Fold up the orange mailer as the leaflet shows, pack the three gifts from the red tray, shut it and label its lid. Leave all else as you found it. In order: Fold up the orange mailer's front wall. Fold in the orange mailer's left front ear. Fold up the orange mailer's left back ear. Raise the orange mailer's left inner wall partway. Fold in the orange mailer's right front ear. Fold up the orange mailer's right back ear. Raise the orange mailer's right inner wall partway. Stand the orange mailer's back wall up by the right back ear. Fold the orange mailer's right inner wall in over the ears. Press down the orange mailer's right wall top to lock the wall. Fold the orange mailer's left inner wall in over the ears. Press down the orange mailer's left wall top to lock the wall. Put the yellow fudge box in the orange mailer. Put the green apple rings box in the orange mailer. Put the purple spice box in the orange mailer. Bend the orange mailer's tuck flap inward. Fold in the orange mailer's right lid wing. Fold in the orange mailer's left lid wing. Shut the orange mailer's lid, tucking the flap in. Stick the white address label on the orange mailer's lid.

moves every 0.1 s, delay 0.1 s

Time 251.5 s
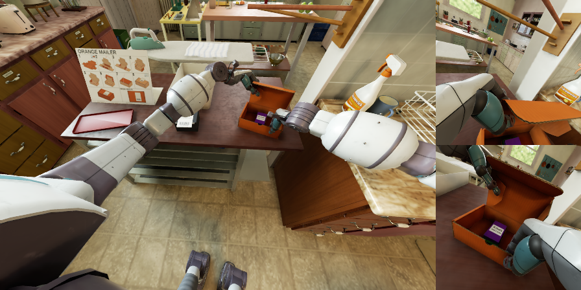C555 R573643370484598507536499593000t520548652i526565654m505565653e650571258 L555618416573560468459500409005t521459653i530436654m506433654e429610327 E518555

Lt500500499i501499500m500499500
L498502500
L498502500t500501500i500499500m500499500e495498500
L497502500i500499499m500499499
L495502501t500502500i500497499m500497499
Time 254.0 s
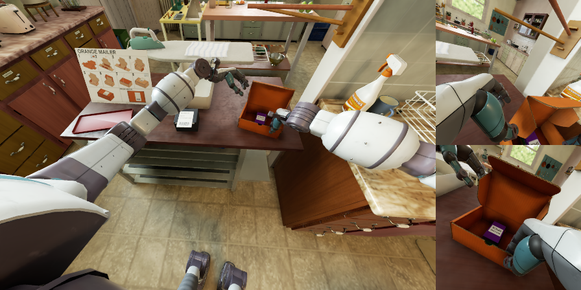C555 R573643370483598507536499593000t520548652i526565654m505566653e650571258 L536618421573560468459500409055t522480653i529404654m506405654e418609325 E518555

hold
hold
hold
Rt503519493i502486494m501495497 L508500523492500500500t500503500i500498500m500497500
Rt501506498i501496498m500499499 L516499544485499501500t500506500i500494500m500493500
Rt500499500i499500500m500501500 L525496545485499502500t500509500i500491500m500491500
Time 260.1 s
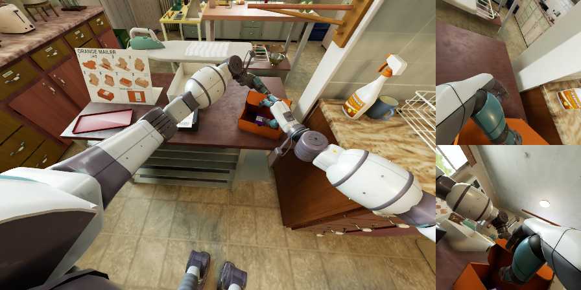C555 R557616373474563573479422559047t521524653i530592655m506593654e652593232 L570623413571542444469447421089t523497653i530388654m506387654e448601335 E518555

R495522489m499499500 L495521489489499503500t497500500
R496521490e495513490 L496520491490499503500t496500500
R497513495 L497513495494500502500t496499500
Lt496498500
Rm500501501 L500501500500500500500t496497500
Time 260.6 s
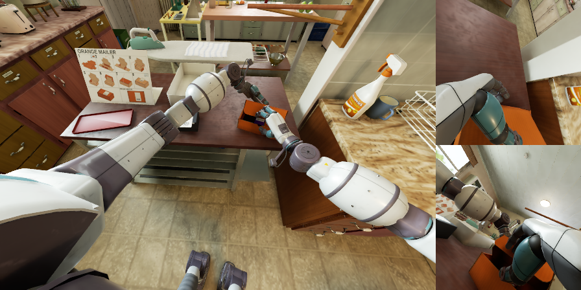C555 R555626367474563573479422559047t521524653i530592655m505590654e649601227 L567632407570534437473432432092t522499653i530388654m506387654e449603333 E518555

R501501500
R501501501 L500501499t496497500
R500504503500501500500m500502501 L500501496503502499500t496496500
R500508504499502500500 L499502493505503498500
R500511504499502500500 L499502492506502497500
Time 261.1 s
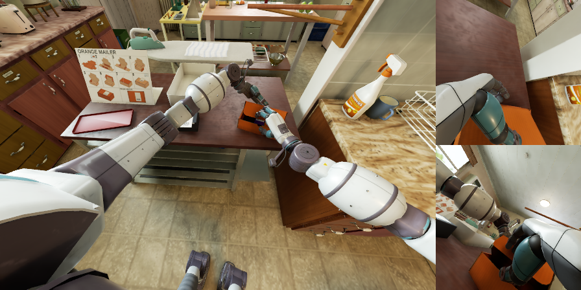C555 R555628368474563573479422559047t521524653i530592655m506591655e649601227 L567632406569535437471433432089t521497654i530388654m506387654e448604333 E518555

R501510504m500502500 L499502494506501497500
R501510503m500503500 L499502496506501498500t497500499
R501509503 L499502497506500498500
R501507502m500504501 L499502498505500498500t497502499
hold
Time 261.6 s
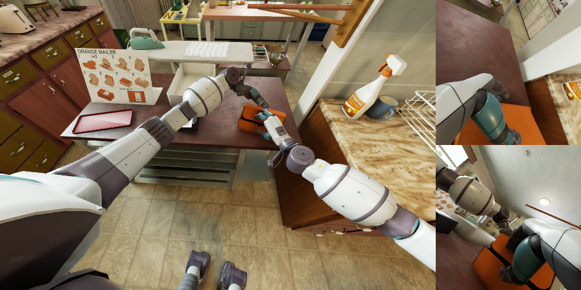C555 R555633369475563573480422560046t521524653i530592655m506590654e646605227 L566633404570538439468441426087t522494653i530388654m506387654e444607331 E518555

Rm499505501 Lt496503499
Lt496503500
L500502499t496504500
R502503501m499504502 L500503498503500498500
R502507500e499503498 L500503496506500497500
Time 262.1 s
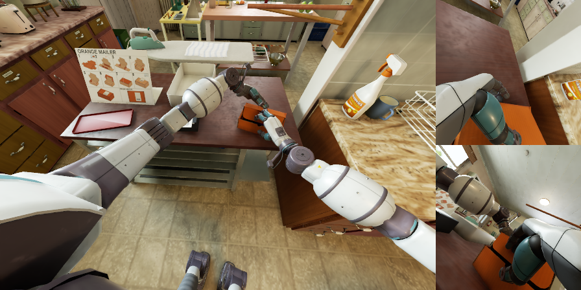C555 R555633369475563573480422560047t521524653i530592655m506591654e646606226 L566633404570538440467442425088t522496653i530388654m506387654e443608330 E518555

R502509499e498505497 L500504495507500497500t496503499
R501509499m499504501e497505497 L500503495508500497500t495503499
R501509499 L499504496508500497500
R500509498 L498504496507500497500t494503500
R500509498 L499504497506500497500
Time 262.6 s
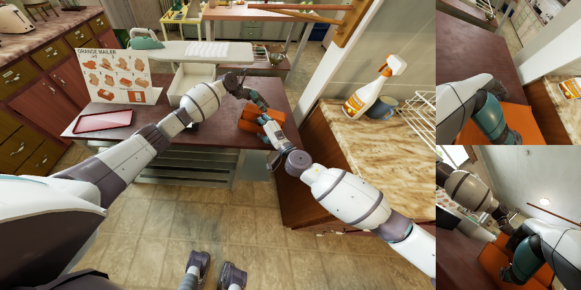C555 R555638368475563573480422560047t521524653i530592655m506592655e645608225 L566634402572542445465454419089t523497653i530388654m506387654e440612327 E518555

R500508498 L499503497506500497500
R500505500 L499503498505500498500
Rm499504500
Lt497501499i500501500
Lt499496500i500504500m500502500
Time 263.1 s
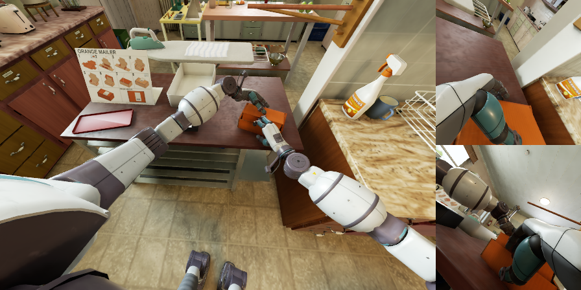C555 R555641367475563573480422560047t521524653i530592655m506592655e643611223 L566635402574543448464460416091t522498654i530388654m506387654e437615324 E518555

Rm499504501 Lt500492500i500507500m500504500
Lt499491501
Lt499495500i500501500m500503500
R500500499 Lt498495500i500502500m500506500
R499500492m500503501 L501504500t498499500i500498500m500504500
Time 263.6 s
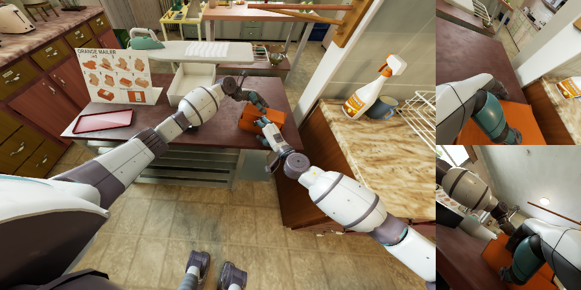C555 R555641367475563574480422560048t521524653i530592655m505593654e643611223 L566635402574543448463460416083t524493654i529394654m506386654e437615324 E518555

R500499485 L502506501t497504500i500494500m499500500
R505496482m500499500e509493486 L502506501503501499500t497506499i500491500m500496500e499501499
R512492482m500497499e512488483 L501505500506501497500t497506499i500493500m500495500
R518490481e513486479 L500505500511500495500t497505499
R521488481e514484476 L500507500516499493500m500499500
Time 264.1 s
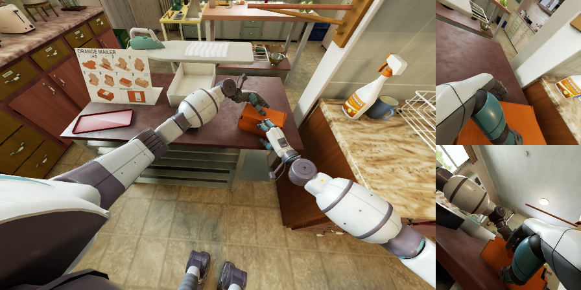C555 R558638358476563574480422560048t521524653i530592655m505593655e647608216 L566638402574544450462466414093t523499653i530385655m506385654e437616323 E518555

R522487480e514483476 L499508499518499492500t496502500
R520488483e511485479 L499506499516500493500
R511495491e506492488 L499504499509500496500
R503499499 Lt493499500
Lt491499500
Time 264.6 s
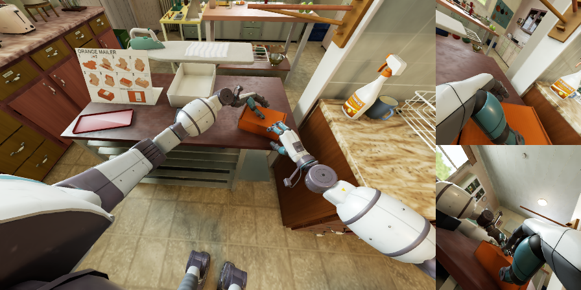C555 R567633351475563574480422560047t521524653i530592655m505592654e653600206 L566639403579547460460491409096t527501653i530385655m506384654e434623317 E518555

Lt490499500
Rt500503500i500498500m501498500 L501501499t492497500i500503500m500503500
R500500500500501500500t500505500i500494500m501494500 L501493499t494493500i500506500m500506500
R498498499500502500500t500505500i500495500m500491500 L500484500503500500500t495490499i500509500m500509500
R493496498500504500500t500505500i500495500m500495500 L498478501505502501500t498489500i500510500m500510500
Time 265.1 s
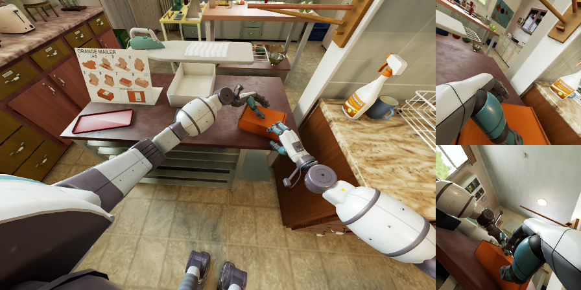C555 R567633350476563574480423560043t521527653i530589655m506590654e653600206 L566638402579547460460490409091t523499654i530388655m506387654e434622317 E518555

R488494495500506500500t500504500i500495500m500495500 L495478501507504503500t500490500i500510500m500511500
R482492493500510500500t500504500 L492480500510505505500t500490500i500511500m500511500
R478490491500512500500t500506498i500496499 L490481500512507506500t500490500i500511500m500511500
R475489490500513500500t500500499i500499500e488516515 L489481500513509508500t500491500i500511500m500511500
R474489490499514500500t500502500i500499500e484521518 L488482500514509509500t500491500i500511500m500510500
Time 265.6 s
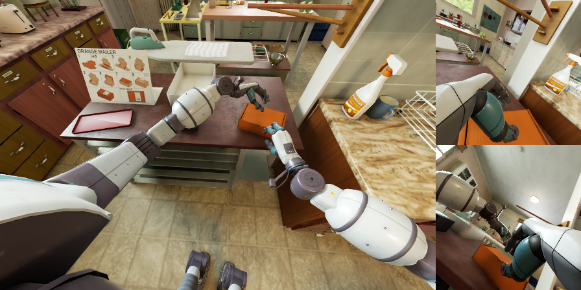C555 R559629347488563576491423563026t522535652i530581654m506582654e651603209 L562627402571560462452502413054t521481653i529407655m506406654e430617321 E518555

R471490492500512500500t501509499i500494499m500497499e478526520 L488482500515509509500t500490500i500511500m500510500
R467492495501509500500t502517496i500489497m500494498 L487484500514509508500t500490500i500511500m500511500
R463494498501506500500t500497501i500502501m500501501 L488482500514510508500t500490500m500511500
R459497500502503499500t499491502m500503501e468531523 L487485500513510509500t500489500i500505500m500505500
R456499502503501499500e467528524 L487484501512511508500t500493500i500502500
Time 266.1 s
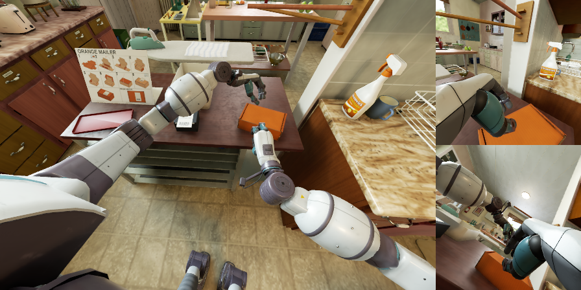C555 R542625344501563578502422563017t522541652i530578654m506580654e639617220 L555618402553579471436516425023t521466654i529422655m506423655e424608327 E518555

R455500503502500500500i500502500e465527523 L485486501511513508500t501490497i500509498m500504499
R455499503502500500500e464525521 L484487502509514508500t500499500i500502500m500502500
R454499502503500500500e463523521 L483489501508515509500t500498500i500501500m500501500
R454499503503500500500e462521520 L483489501508516509500t501488497i500506498m500503499
R455499503503499500500e462519519 L483488502508516508500t499500500i500499500m499500500
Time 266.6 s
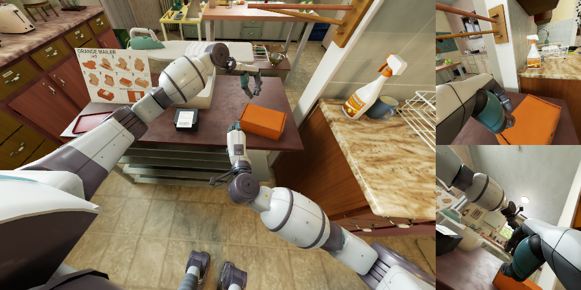C555 R518625346502559581502419559027t521535653i530582655m506582654e620631232 L546612403533591477417516447011t522458653i529427654m506426654e422598333 E518555

R455499503503499500500e462518517 L483488502507515508500t499503501m500499500
R455500502e461516517 L483490501507515509500
R455499502502500500500e460514517 L483489501508515509500
R455499502503499500500e460512515 L483489501508515508500
R455500502503499500500e460511514 L484489500508515508500
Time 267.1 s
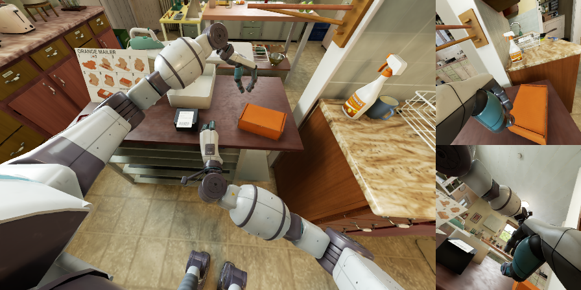C555 R493624347502555583501417555027t521534653i530582655m506582654e598641242 L535606404512598484403508475012t521458653i529426654m506425654e421587338 E518555

R455499503503500500500e460509514 L484489500508515509500
R455499503502500500500e459507514 L483489501507516509500
R455499502502499500500e460505513 L484490501506514508500
R455500502503499500500e461504511 L491495501
R461500502e466503510 L498499500501502501500
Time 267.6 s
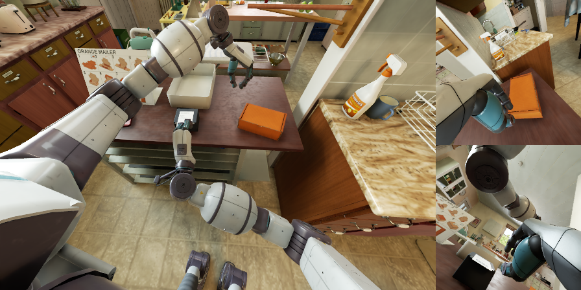C555 R469624349501551586501414551027t521534653i530582655m506582654e575645249 L526601405495600497400495502012t521458653i529426654m506425654e421579342 E518555

R478499502 L500500500
hold
hold
R501500499
hold
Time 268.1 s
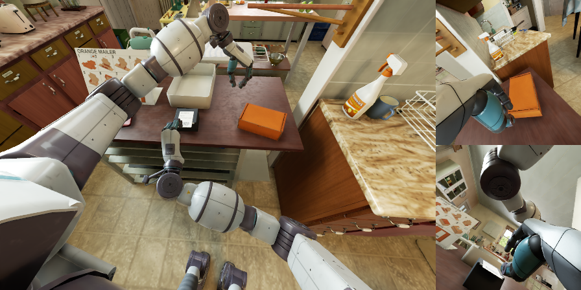C555 R461624350501550586501414550027t521534653i530582655m506582654e566646252 L526600405495600497400495503012t521458653i529426654m506425654e421578342 E518555

hold
L499500500
R500500499
hold
hold
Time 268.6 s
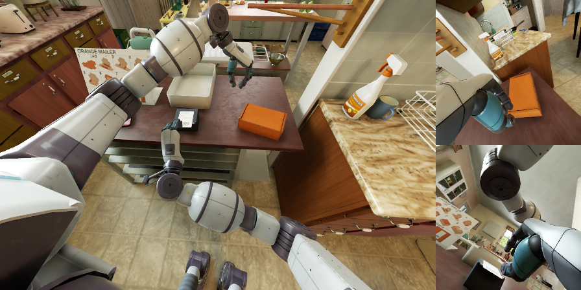C555 R461624349501550586501414550027t521534653i530582655m506582654e566646251 L526600405495600497400495503012t521458653i529426654m506425654e421578342 E518555

hold
R500508509
R501517518498499500500
R501520521
R501519520498499500500e502495507
R501517517e502495507
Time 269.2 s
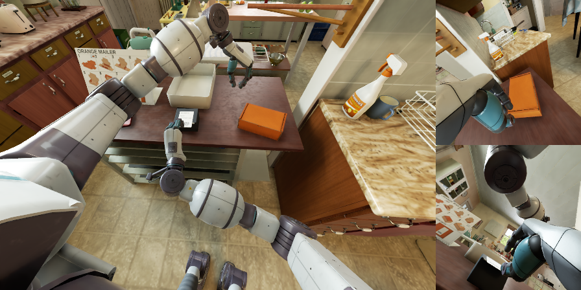C555 R461630355500552586500414552027t521534653i530582655m506582654e566646252 L526600405495600497400495503012t521458653i529426654m506425654e421578342 E518555

R500514515500499500500
R500513513502499500500
R500511512503500500500
R500506507503500500500
hold
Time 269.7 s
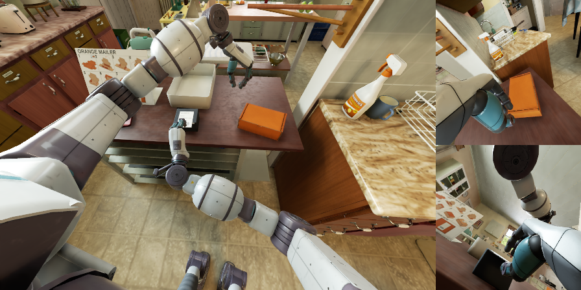C555 R461638363500550586500414550027t521534653i530582655m506582654e566644255 L526601405495600497400495503012t521458653i529426654m506425654e421578342 E518555

hold
hold
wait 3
R501500500
hold
hold
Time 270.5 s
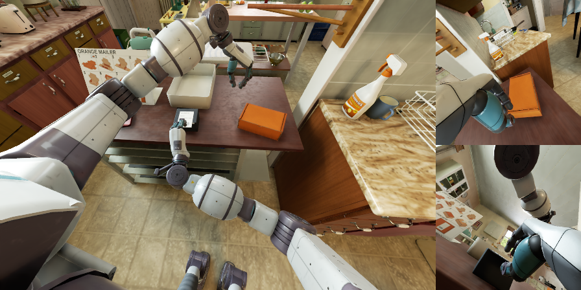C555 R461638364500549587500413549027t521534653i530582655m506582654e566644255 L526601405495600497400495503012t521458653i529426654m506425654e421578342 E518555

hold
R500501505
R500502510499500500500
R501502512
R501502511
R501502511e499496508
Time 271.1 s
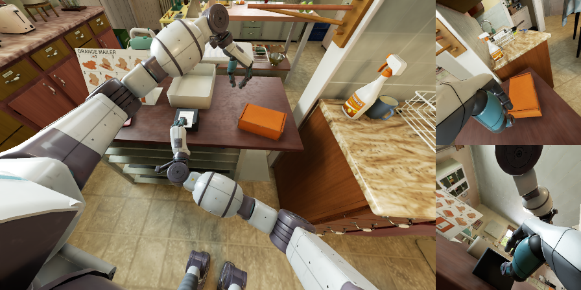C555 R461638367500550587500413550027t521534653i530582655m506582654e565643257 L526601405495600497400495503012t521458653i529426654m506425654e421578342 E518555

R501501510e499496508
R500500506
hold
R500500500
hold
Rt500502500i500498500m500499500
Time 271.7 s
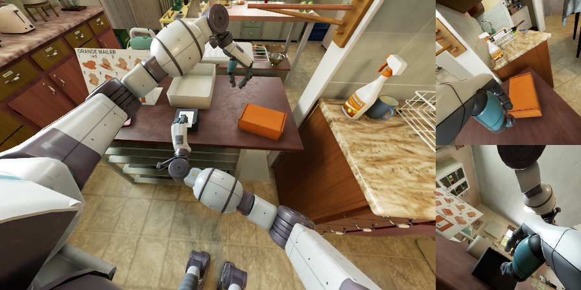C555 R462639371500550587500413550027t521534653i530582655m506582654e565642259 L526601405495600497400495503012t521458653i529426654m506425654e421578342 E518555

Rt500505500i500495500m500495500
Rt500505500i500495500
Rt500505500i500495500m500495500
Rt500504500i500495500m500495500
Rt500504500i500495500m500495500
Rt500504500i500494500m500495500
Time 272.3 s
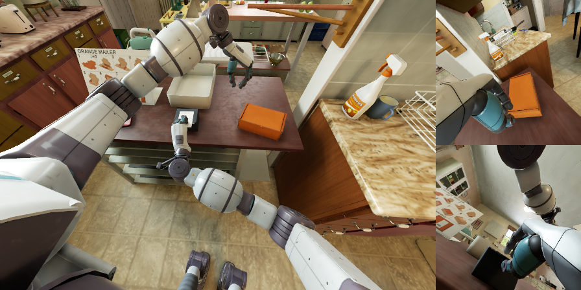C555 R462639371500550587500413550014t522541653i530575655m506575654e565642259 L526601405495600497400495503012t521458653i529426654m506425654e421578342 E518555

Rt500504500i500494500m500495500
Rt500504500i500494500m500495500
Rt500504500i500499500m500495500
Rt500501500i500497499m500499500
Rt500507497i500493497m500498498
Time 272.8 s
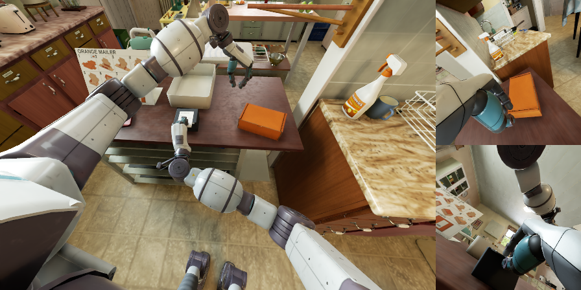C555 R462639371500550587500413550003t522545654i530568655m506568655e565642259 L526601405495600497400495503012t521458653i529426654m506425654e421578342 E518555

Rt501513495i500489496m500496497
Rt501517494i500487495m500494497
hold
Rt501514495i499487495
hold
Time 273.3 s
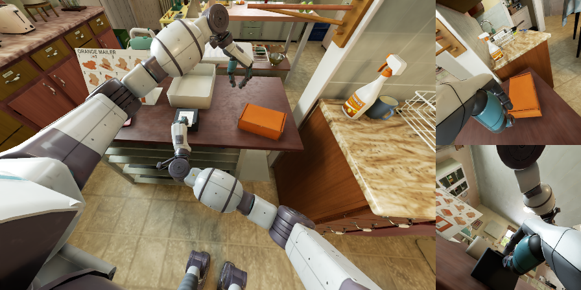C555 R462638372500550587500413550000t522549652i531568655m506568654e565642260 L526601405495600497400495503012t521458653i529426654m506425654e421578342 E518555

Rm501494497
hold
hold
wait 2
R500497498
R500491497
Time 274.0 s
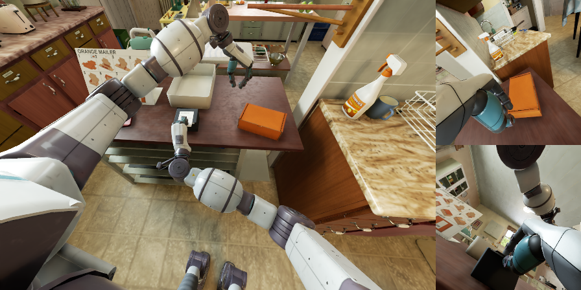C555 R462638372500549587500413549000t522549652i530568655m506568654e565642259 L526601405495600497400495503012t521458653i529426654m506425654e421578342 E518555

R500487495499501500500
R500484492
R500482490501500500500e503499501
R500482490502500500500e505498502
R501482489502500500500
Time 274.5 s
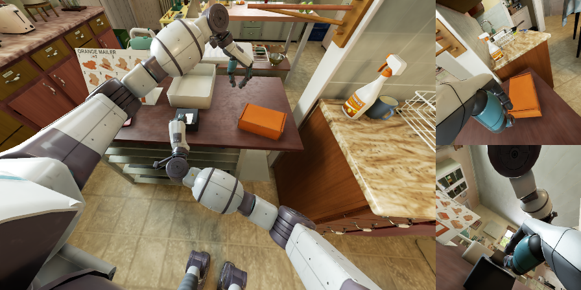C555 R462631369500550587500413550000t522551652i530566654m506567654e565642259 L526600405495600497400495503012t521458653i529426654m506425654e421578342 E518555

R501481486
R500480482501500500500
R499479479
R500478478e501502497
R500478477t502511496i499488495m500494497e501501497
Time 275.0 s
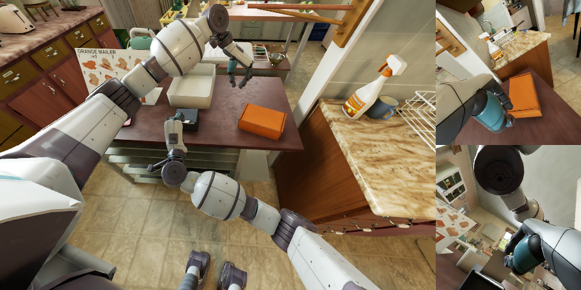C555 R462620359500548588500412548000t522551652i530566654m506567654e566643257 L526601405495600497400495503012t521458653i529426654m506425654e421578342 E518555

R500478477e500502496
R500479478e498503496
R500488486e498502497
R499496495e499500499
hold
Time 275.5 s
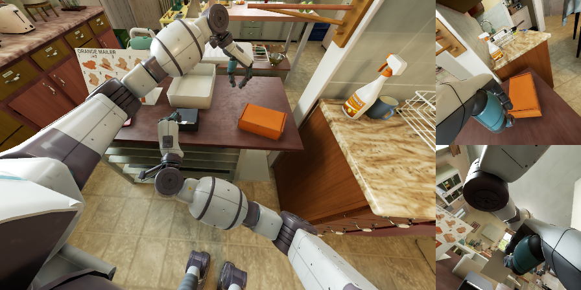C555 R462610349500548588500412548000t522551652i529566654m506567654e567644255 L526601405495600497400495503012t521458653i529426654m506425654e421578342 E518555

hold
hold
hold
R522500506501503500500
R544500513501505500500e529497495
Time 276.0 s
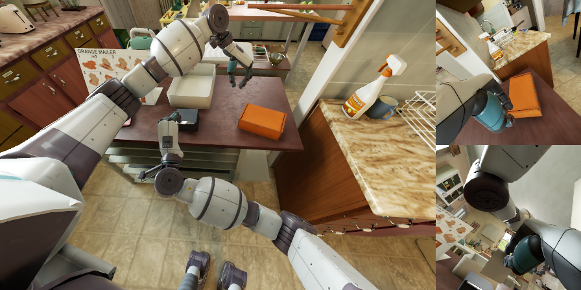C555 R463610349500548588500412548000t522551652i529566654m506567654e567644255 L526601405495600497400495503012t521458653i529426654m506425654e421578342 E518555

R554501516501506500500e536495495
R554500517501506500500e534494495
R553501516500506500500e533494493
R552500516501507500500e532493493
R552500516501507500500e530492492 L501502500
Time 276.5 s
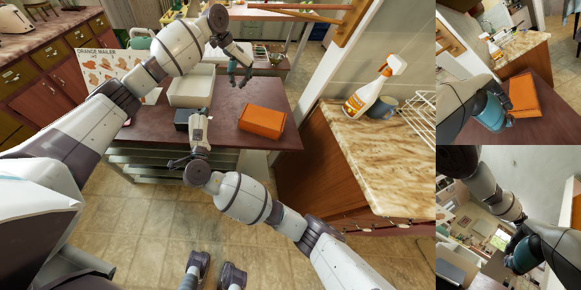C555 R492610357510546588505411546000t522551652i529566654m506567654e584641252 L526601405495600497400495503012t521458653i529426654m506425654e421578342 E518555

R552501516501506500500e529492492 L504507499
R552501515501506500500e529492492 L510516498500500501500
R552501516500507500500e527491492 L515525498
R552500516500507499500e526490492 L521533497
R552500516501506499500e526489492 L524537497
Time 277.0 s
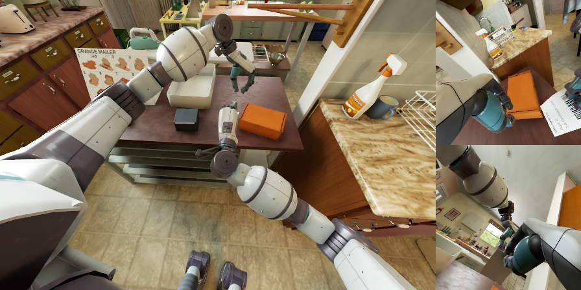C555 R518610365519545587510411544000t522551652i529566654m506567654e600637248 L529607404495600497400495503012t521458653i529426654m506425654e424581342 E518555

R552502515501506500500e525490491 L516527497
R552500516501506500500e523489492 L506507499
R552499515500506500500e522488493
R551500515500507500500e520489494
R552501516501507500500e519489494
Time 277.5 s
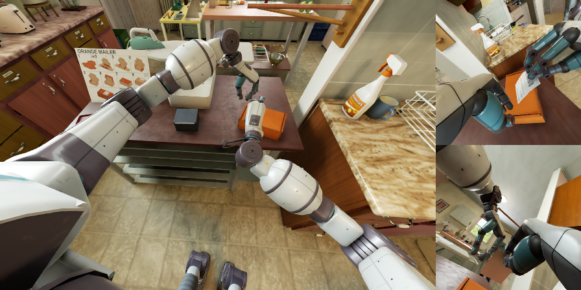C555 R549610374530544585515410542000t522551652i529566654m506567654e614630243 L536617403495600497400495503012t521458653i529426654m506425654e428585341 E518555

R549501515501506500500e517489494
R530501509
R509500502t502510497m500494497
R499500499
R499499500500501499500 L499500500
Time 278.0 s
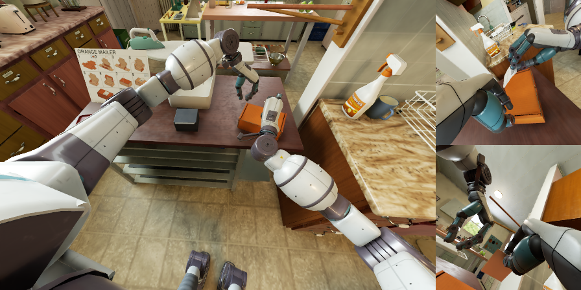C555 R566610379535543583518410540000t522550652i529566654m506567654e621626241 L536617403495600497400495503012t521458653i529426654m506425654e428585341 E518555

hold
hold
hold
R499500499
hold
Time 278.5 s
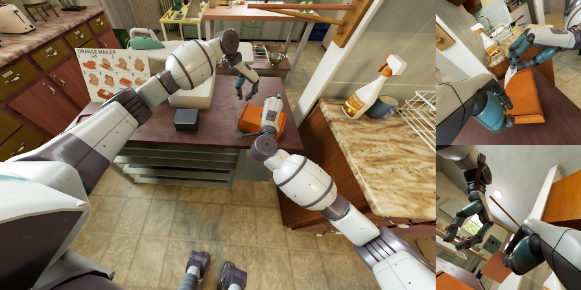C555 R566610379536543583517410539000t522550652i529565654m505566654e621626241 L536617403495600497400495503012t521458653i529426654m506425654e428585341 E518555

R498500499 L501499500
hold
hold
hold
R500509500500500501500
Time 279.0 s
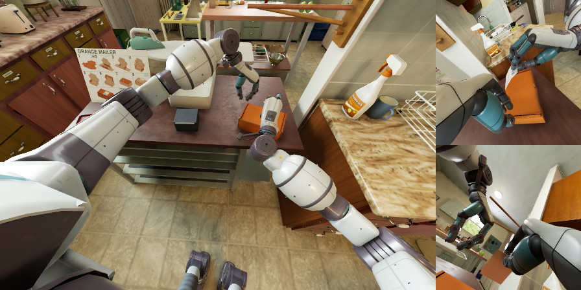C555 R566610379536543583517410539000t522550652i529565654m505566654e621627241 L536617403495600497400495503012t521458653i529426654m506425654e429585341 E518555

R500517501500499502500
R500521501501499502500
R500520501501499503500e497504496 L500500500
R499520501e498503497
R500519500500500502500e497504497
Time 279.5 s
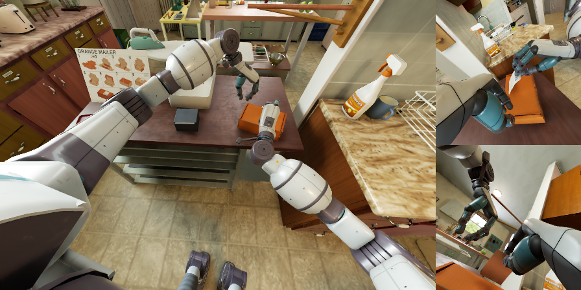C555 R566619379534544583520410539000t522550652i529565654m505566654e619629239 L536617403495600497400495503012t521458653i529426654m506425654e429585341 E518555

R499516498
R498513497
R498511497
R498511496
R499510496
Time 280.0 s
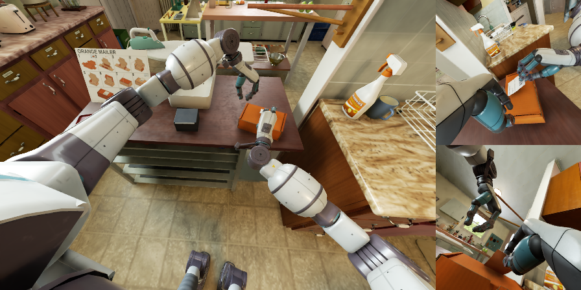C555 R565627378533544583522410539000t522550652i529565654m505566654e617631237 L536617403495600497400495503012t521458653i529426654m506425654e429585341 E518555

R499509497
R499508498
R499507499
R500504499
hold
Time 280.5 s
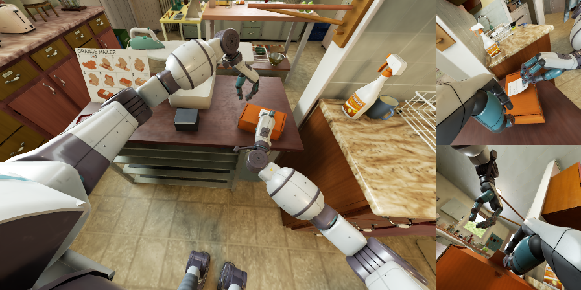C555 R564631377533544583522410539000t522550652i529565654m505566654e616633235 L536617403495600497400495503012t521458653i529426654m506425654e429585341 E518555

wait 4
R501500501
hold
hold
hold
L523504494499504504500
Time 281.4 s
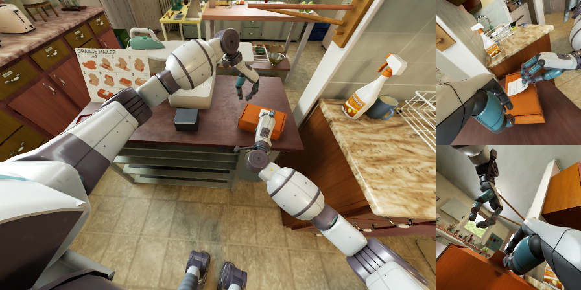C555 R564632377533544583522410539000t522550652i529565654m505566654e616633235 L536617403495600497400495503012t521458653i529426654m506425654e429585341 E518555

L546508489497508507500
L560509487497509509500
L558509488498509509500
L548511488499508507500e555487502
L535514491499506505500e543491499
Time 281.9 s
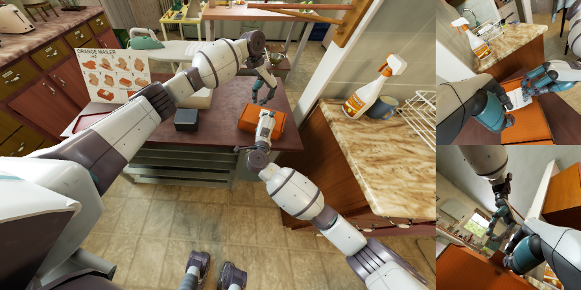C555 R564632377533544583522410539000t522550652i529565654m505566654e616633235 L554620399484599494402485514012t521458653i529426654m506425654e454581344 E518555

L519518495500504503500
L508521498
R500500501 L502518500
L499514500
L499511500
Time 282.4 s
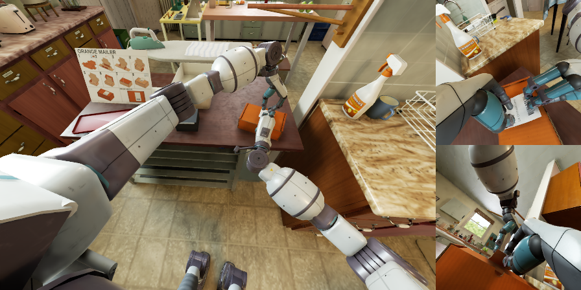C555 R564632377533544583522410539000t522550652i529565654m505566654e616633235 L568630396477597494405478522012t521458653i529426654m506425654e467581343 E518555

L499510500
L499509500
L498509500
L498509500i501498501m499499501
Lm499498502
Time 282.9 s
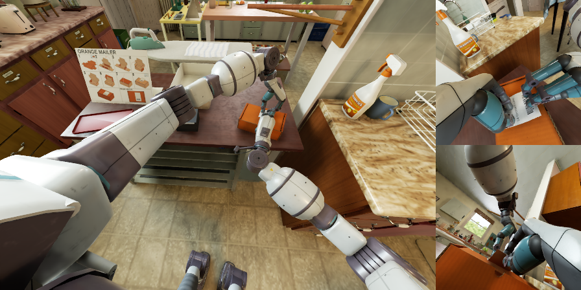C555 R564632377533544583522410539000t522550652i529565654m505566654e616633235 L568634396477597495405479522010t521458653i529428654m506427653e467583343 E518555

Li501496502
Rt501510496m501493496 Li500495502m500496503
Rt500508498i500491497m501495498 Lm500495503
Rt500503499i500497499m500498499 Li500494502
Rt501500500i500501500m499500500 Li500493502m500494503
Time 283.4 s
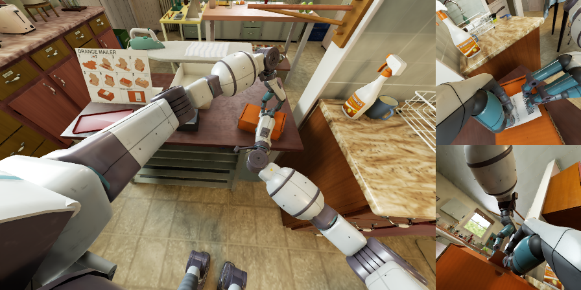C555 R565632377533544583522410539000t522550652i529565654m506566654e616633235 L568634396478597495405479522010t521458653i530428654m506428653e467583343 E518555

Rt500499500m500501500 Lm500494504
Ri500501500m500501500 L498508501499500501500i500493502m500493504
Rt500499500i500501500m500502500 Li500493502
Rt500498500i500503500m500504500 Li500493502m499492504
Rt500492500i500509500m500508500
